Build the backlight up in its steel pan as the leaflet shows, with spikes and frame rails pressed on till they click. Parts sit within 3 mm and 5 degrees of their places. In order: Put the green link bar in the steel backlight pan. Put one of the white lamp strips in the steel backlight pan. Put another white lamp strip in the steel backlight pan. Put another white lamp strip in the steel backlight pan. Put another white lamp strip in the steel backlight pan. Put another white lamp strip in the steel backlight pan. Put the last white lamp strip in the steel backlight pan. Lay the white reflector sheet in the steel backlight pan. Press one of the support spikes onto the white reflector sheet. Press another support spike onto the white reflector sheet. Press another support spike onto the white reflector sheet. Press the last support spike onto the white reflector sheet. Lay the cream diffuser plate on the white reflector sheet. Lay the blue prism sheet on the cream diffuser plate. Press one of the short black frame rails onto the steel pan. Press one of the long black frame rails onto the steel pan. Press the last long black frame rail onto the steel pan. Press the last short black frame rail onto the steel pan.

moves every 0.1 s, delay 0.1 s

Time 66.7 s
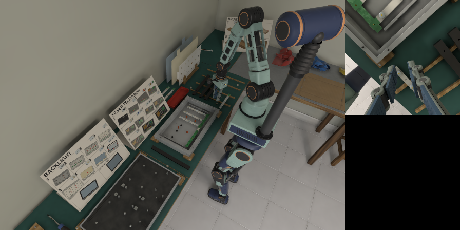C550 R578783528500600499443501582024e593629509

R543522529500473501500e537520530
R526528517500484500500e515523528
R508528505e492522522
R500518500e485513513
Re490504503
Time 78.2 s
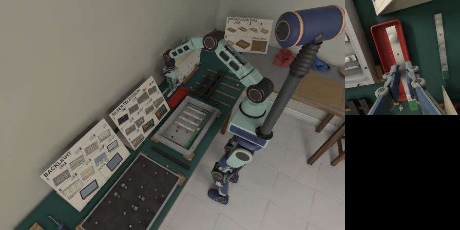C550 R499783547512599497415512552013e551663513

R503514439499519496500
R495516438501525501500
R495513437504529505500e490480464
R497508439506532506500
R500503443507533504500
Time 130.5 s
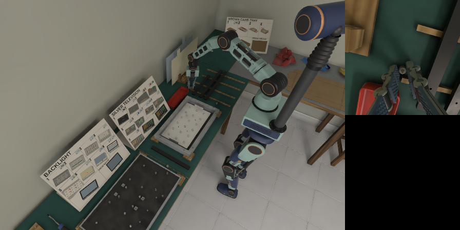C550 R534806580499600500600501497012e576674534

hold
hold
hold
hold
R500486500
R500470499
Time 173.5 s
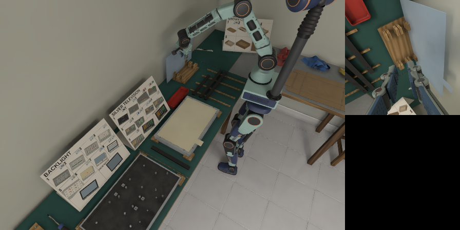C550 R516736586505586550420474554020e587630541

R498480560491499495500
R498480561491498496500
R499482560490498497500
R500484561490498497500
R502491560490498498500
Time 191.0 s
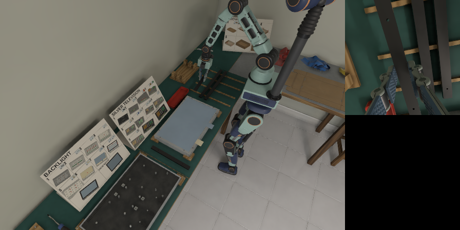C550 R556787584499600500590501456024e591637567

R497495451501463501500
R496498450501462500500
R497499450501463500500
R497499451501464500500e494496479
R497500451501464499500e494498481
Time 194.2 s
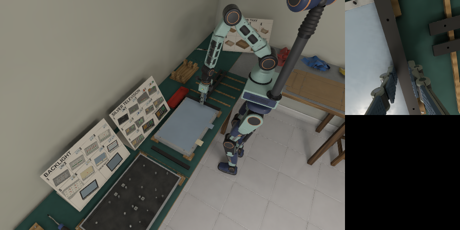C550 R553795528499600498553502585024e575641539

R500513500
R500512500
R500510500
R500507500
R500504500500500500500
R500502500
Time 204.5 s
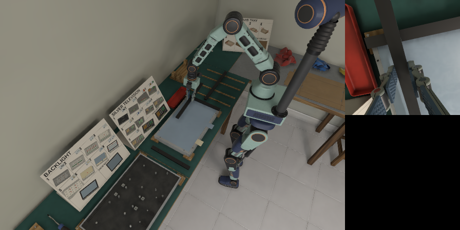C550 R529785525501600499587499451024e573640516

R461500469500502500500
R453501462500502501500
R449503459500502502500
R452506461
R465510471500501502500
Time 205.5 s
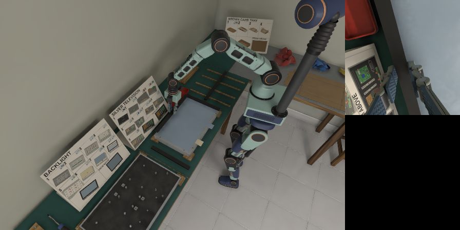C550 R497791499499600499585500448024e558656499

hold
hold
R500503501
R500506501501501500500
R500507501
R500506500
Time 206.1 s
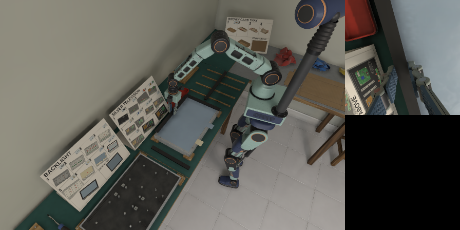C550 R497792500499600500585500447024e557657499

R501506500
R501505500e498504505
R500504500e498504504
Re499502502
R500501500500500500500
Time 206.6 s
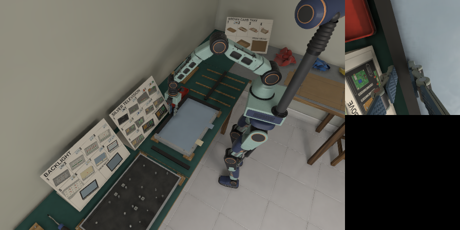C550 R498795500500600500585500447024e556659500

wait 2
R500504500
R500507500
R500509500
R500511500
R500512500
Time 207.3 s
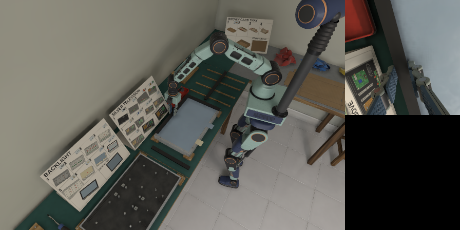C550 R498795500500600500585500447024e556659500

R500513500
hold
hold
R500509500
R500506500
R500504500
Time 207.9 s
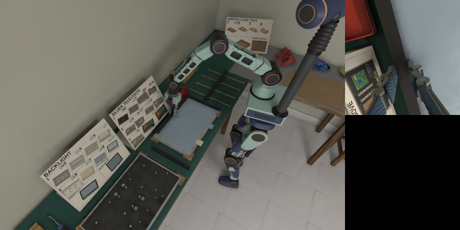C550 R498795500500600500585500447024e556660500

R500501500
R500499500
R500498500
R500497500
hold
hold
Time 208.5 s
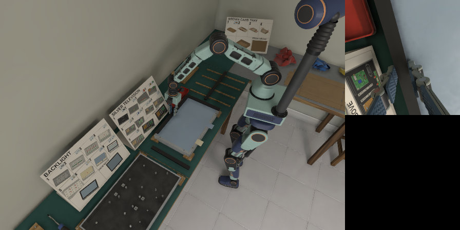C550 R498795500500600500585500447024e556659500

R500499500
R500500500
hold
hold
R500500500500500500510
R500500500500500500508
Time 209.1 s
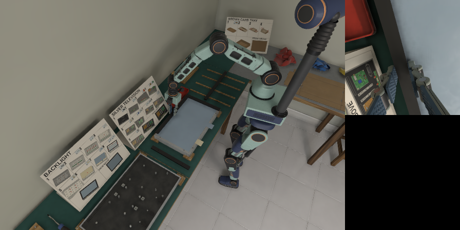C550 R498795500500600500585500447024e556659500

hold
hold
hold
hold
R500488500
R503476502
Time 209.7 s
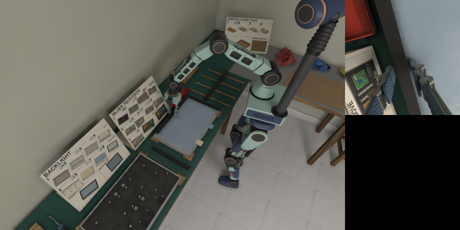C550 R498795500500600500585500447032e556659500

R515470513499500500500
R529473525
R540481535498499499500
R545491538498499499500
R547497541498500499500
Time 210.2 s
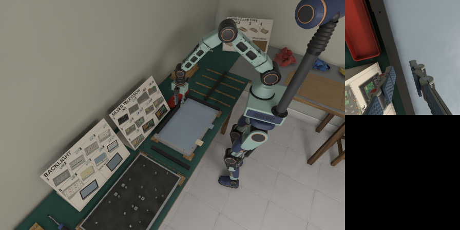C550 R511782511499600498585499448032e566645506

R548499540
R548501540
R548502540500500498500
R549502540e523492527
R549503539e524492527
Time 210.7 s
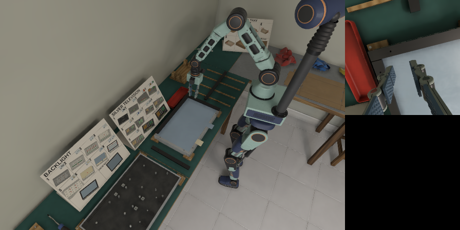C550 R536782534500600497585498448032e578637520

R549504539501500500500e523494524
R548506538502500500500e522496523
R548509537502501500500
R545513534
R533516524501501499500
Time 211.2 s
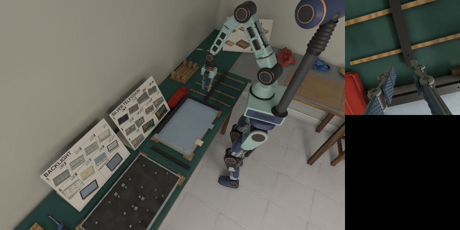C550 R562785554499600498585500447032e591634535

R519516514
R507511506
R501504501501500500500
hold
hold
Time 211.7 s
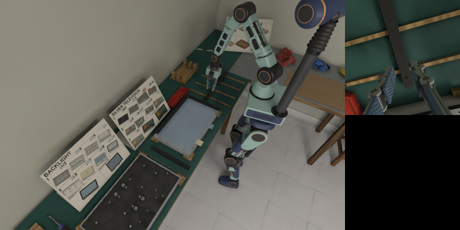C550 R570791560500600499585500447032e593638542

R507500511
R514501523
R519502531
R521503534
R523505535
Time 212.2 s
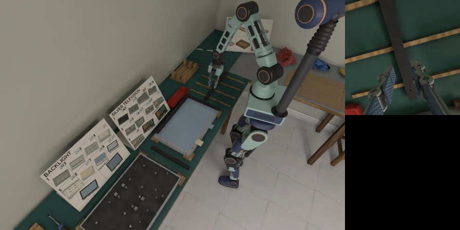C550 R576791570500600500585500447032e597639547

R522507534
R518509530
R514511523
R509513514
R505514508
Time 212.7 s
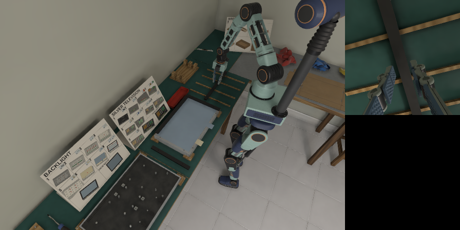C550 R585796586499600499585500447032e606645558

R502515504
R501514502
R500511500
R500507500
R500504500
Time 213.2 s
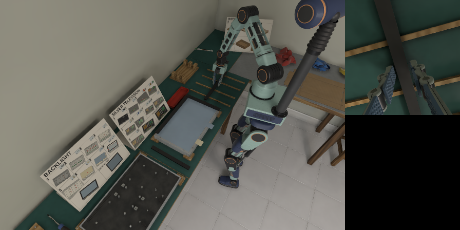C550 R586803587500600500585500447032e605651562

hold
hold
R500500500500499500468
hold
R500500500500500500500
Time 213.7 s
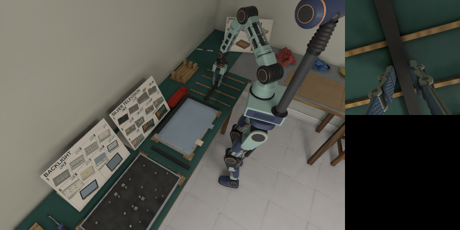C550 R586804587500600500585500448026e604651562

hold
hold
hold
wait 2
R500485500
R499469498e511476486
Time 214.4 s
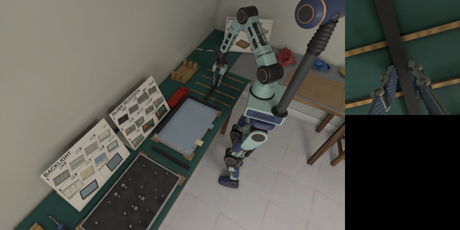C550 R586804587500600500585500447024e604651562

R496458488500500499500e510467475
R492456476e503464466
R485467458500500498500e490469461
R481482444500501497500e480478461
R479492437499501497500
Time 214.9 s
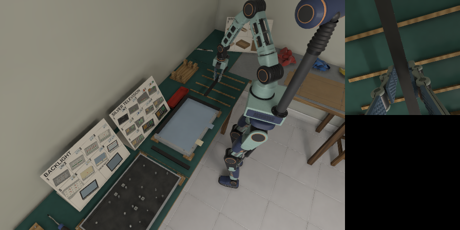C550 R583785577501600501585500447024e606635548

R479496436499500498500
R480498437499499498500
R480499436
R480499436498500499500
R481499437
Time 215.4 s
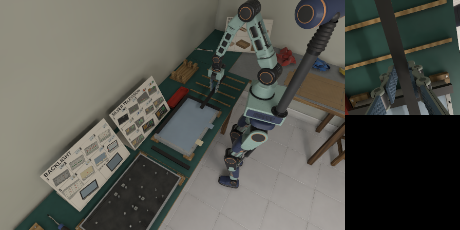C550 R572782542505600501585496447024e592629526

R481500436
R482500435
R482500436499499501500
R482500436499499502500e492500465
R483501436499500502500
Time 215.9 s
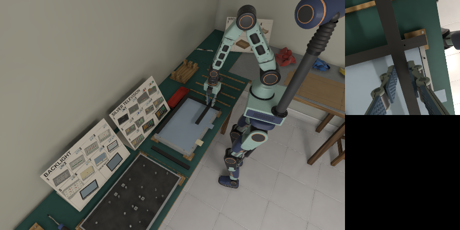C550 R562782507506600500585495448024e584628503

R483503436499500502500
R484507437499500503500
R485511440
R489515457500500502500
R493517475
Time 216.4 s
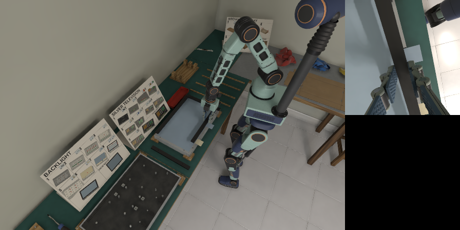C550 R554785473502600500585498447024e580631480

R497513489
R499507497
hold
hold
hold
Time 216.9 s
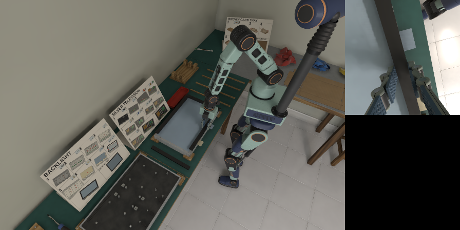C550 R553791466501600500585499447024e576636474

R500504500
R500508500500499501500
R500508500
R500505501
R500505500
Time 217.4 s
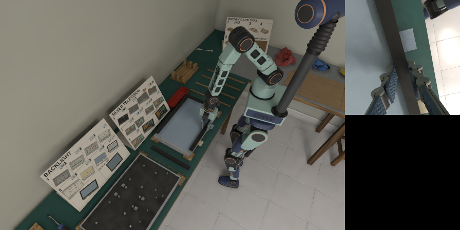C550 R553793466500600500585500448024e575638473

R500505500
R500504501
hold
R500501500
hold
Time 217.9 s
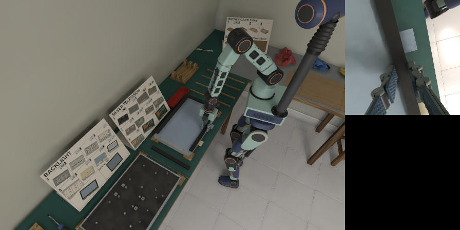C550 R553795466500600499585500448024e573639473

R500502500
R500504500
R500508500
R500510500
R500512500
R500512501
R500513501
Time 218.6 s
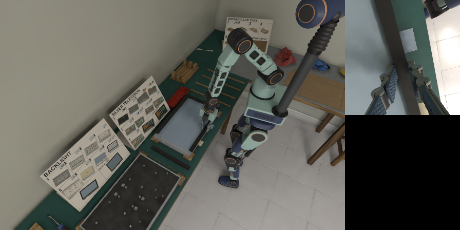C550 R553795466500600499585500448024e573640473

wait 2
R500510501
R500507501
R500504501
R500502501
R500500501
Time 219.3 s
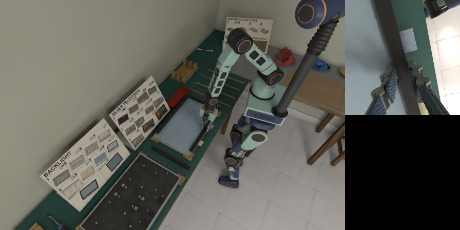C550 R553795466500600499585500448024e573640473

R500498501
hold
hold
R500500501
R500501501
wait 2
R500501501501500499510
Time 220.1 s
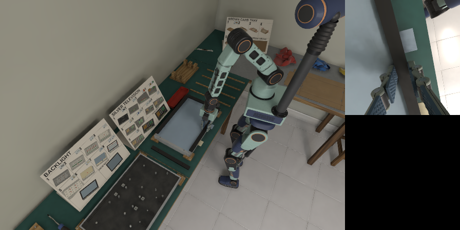C550 R553795466500600499585500448024e573640473

R500501501501500499507
hold
hold
hold
hold
R500486500
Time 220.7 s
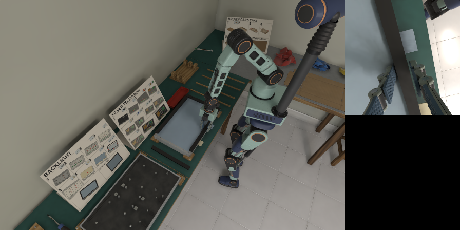C550 R553795466501600500585500448031e573640472

R496473498500498500500
R479472488503489501500e518487493
R458480478507480500500e507501481
R444490471507474499500
R442498471504471499500
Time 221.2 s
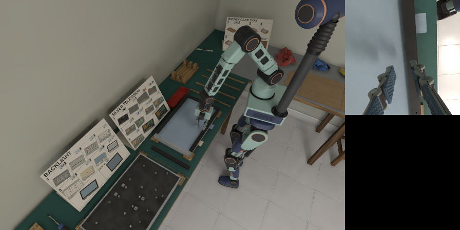C550 R540784459500600506594502467031e580635470

R441501471501469498500
R441502470500468498500
R441503470498466498500
R441503469497464498500
R443503471497464499500
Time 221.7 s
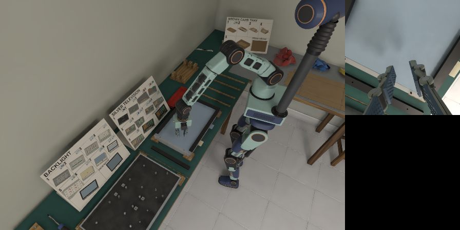C550 R509785443500600507596498527031e566651467

R446504471496464499500
R450507473496464500500
R455512477496466500500
R468518484496475500500
R483521491497486501500
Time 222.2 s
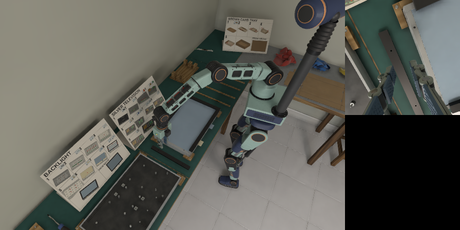C550 R482789429501600501560498580031e552679467

R493513496
R498504498499498501500
hold
hold
R511503493
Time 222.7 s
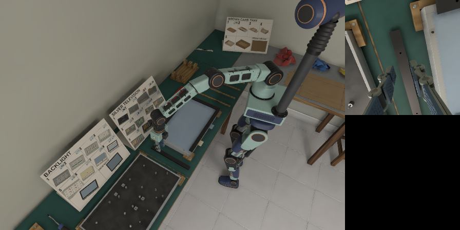C550 R479793427501600499553500585031e550689467

R523505486
R529509481
R528513482
R521517486
R513517492500501500500
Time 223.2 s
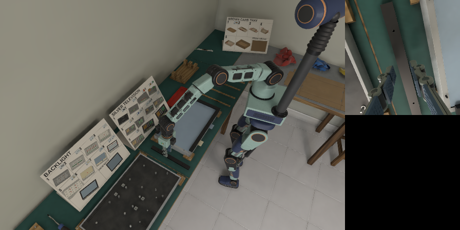C550 R492798420500600499553501585031e553682464

R507517496
R502515499500500500500
R500511500
R500507500
R501504499
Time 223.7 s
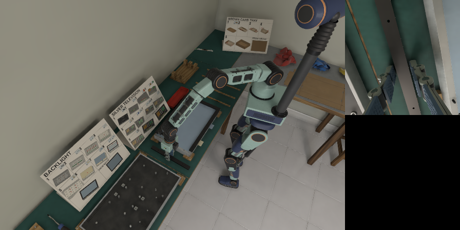C550 R494806418500600499554500584031e553685461

hold
R500501500
R500500500500500500469
R500500500
hold
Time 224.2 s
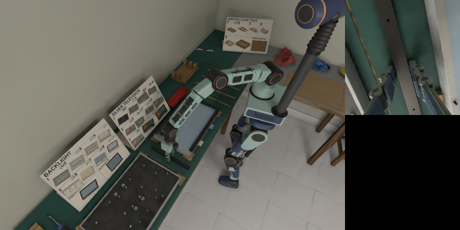C550 R494807418500600499554500584025e553686461

hold
hold
hold
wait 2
R500488500e500491506
R500474501
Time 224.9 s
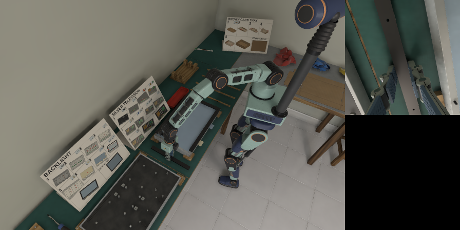C550 R494807418500600499554500584024e553686461

R500460506
R502457513500499499500
R504468531
R507488546500499499500
R506501540500499500500
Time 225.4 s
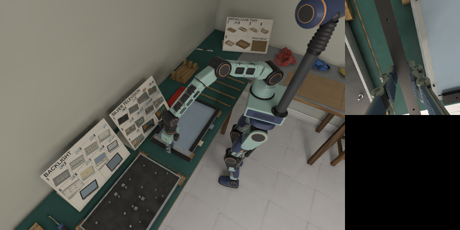C550 R495789425500600499553501585024e555670468

R504506525501500500500
R502507510501501500500
R501506503
hold
hold
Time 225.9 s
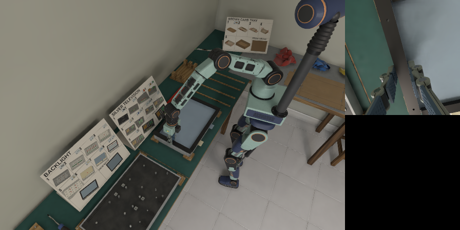C550 R497791437500600499553501585023e555665475

R500500499
hold
hold
R500503500
R500507500
R500508500
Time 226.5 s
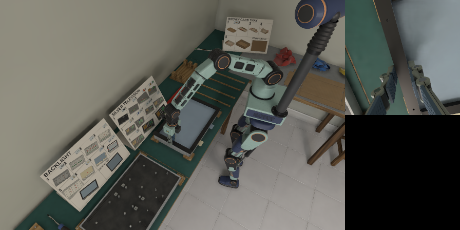C550 R497792437500600499553501585024e555666475

R500506500
R500505500
R500505500
R500504500
hold
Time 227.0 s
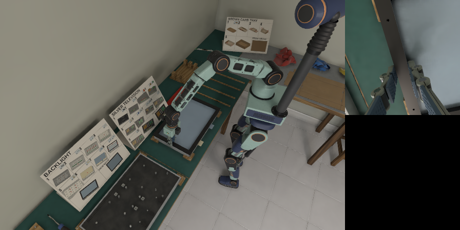C550 R497795437500600499553501585024e554668474

hold
R500505500
R500508500
R500510500
R500512500
R500513500
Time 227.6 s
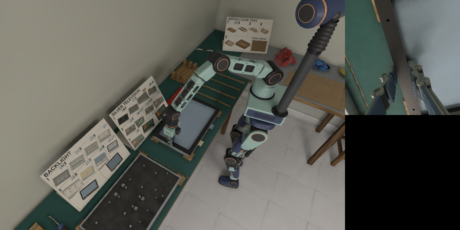C550 R497796437499600499553501585024e553669474

hold
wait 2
R500510500
R500507500
R500505500
R500502500
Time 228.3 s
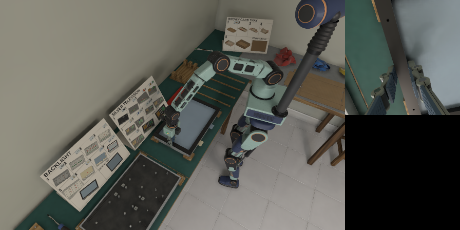C550 R497796437500600500553501585023e553669474

R500500500
R500499500
hold
hold
R500500500
R500501500
R500502500
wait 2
R500502500500500500510
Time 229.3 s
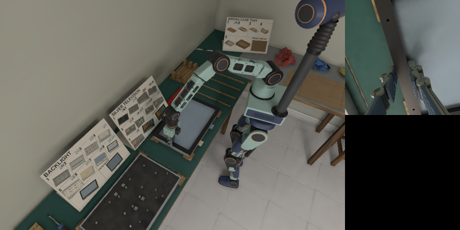C550 R497796437500600500553501585023e554669474

R500501500500500500508
hold
hold
R500500500
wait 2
R500489500
